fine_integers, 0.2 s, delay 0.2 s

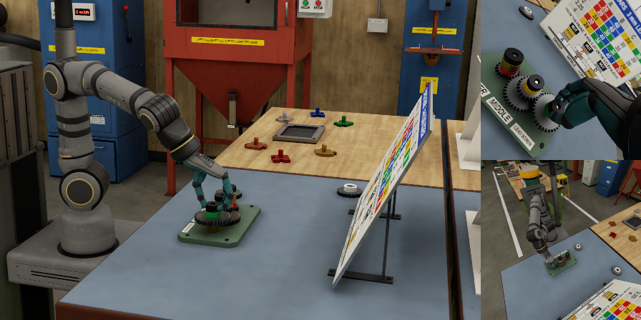R 421 -138 71, -3 1 -100, 99 14 -2, 21, tips 12 26 103, 20 59 105, 4 58 104. Base. Camera 818 -1370 558, -25 92 -29, 96 27 1
42147,-13785,7091,-20483,-23512,192,2055,1232,2554,10319,1980,5917,10473,358,5822,10413,0,0,0

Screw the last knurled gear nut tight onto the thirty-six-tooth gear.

42348,-13720,7124,-29562,-10625,-43,633,1580,4611,9535,1822,4688,10179,508,4737,10043,3,-16,0
